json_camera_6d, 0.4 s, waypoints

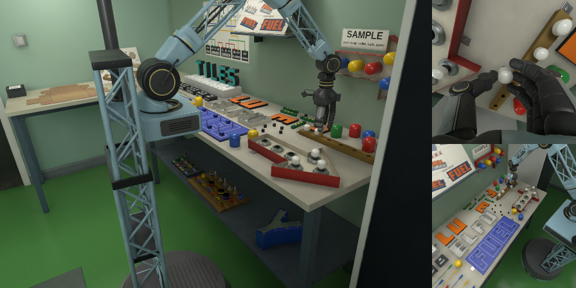R 482 -85 1367, 5 91 41, 53 -37 76, 26, tips 0 -23 175, 30 19 176, 0 27 179, -30 17 176. Camera 630, -4 -91 -42
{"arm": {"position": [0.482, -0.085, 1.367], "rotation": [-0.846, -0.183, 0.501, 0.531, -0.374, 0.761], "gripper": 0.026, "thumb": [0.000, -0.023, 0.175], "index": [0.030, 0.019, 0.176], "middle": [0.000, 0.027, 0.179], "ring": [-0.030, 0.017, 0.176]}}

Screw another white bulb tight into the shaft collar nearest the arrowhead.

{"arm": {"position": [0.424, -0.064, 1.328], "rotation": [-0.979, 0.121, -0.161, -0.197, -0.399, 0.896], "gripper": 0.012, "thumb": [0.000, -0.018, 0.173], "index": [0.030, 0.020, 0.176], "middle": [0.000, 0.016, 0.176], "ring": [-0.030, 0.018, 0.176]}}
